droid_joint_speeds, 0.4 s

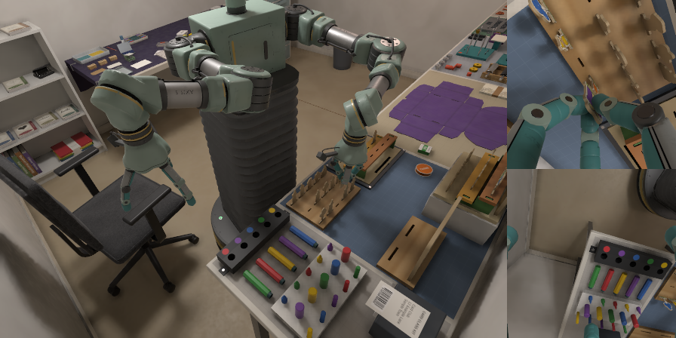R joints 94 -8 72 99 31 138 -55, 428 -456 307, 0 0 -100, 0 100 0, 142, tips 0 -82 147, 71 41 147, -71 41 147. L joints 85 15 -93 82 -123 102 -132, 529 38 125, -5 -1 -100, -97 -22 5, 0, tips 0 8 146, 6 -5 145, -5 -5 146. Torso joints 401. Base. Camera 947 -486 781, -65 34 -68, 53 84 -9

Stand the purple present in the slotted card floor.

[0.01, 0.00, 0.00, 0.00, -0.01, 0.00, 0.00, 0.00, 0.000, 0.000, 0.000, 0.000, 0.000, 0.000, 0.000, 0.000, 0.000, -0.02, 0.56, 0.03, 0.70, -0.08, 0.04, 0.13, 0.98, 0.000, 0.000, 0.000, 0.002, 0.001, 0.003, 0.000, 0.000, 0.000, -0.003, 0.000, 0.000, 0.000]
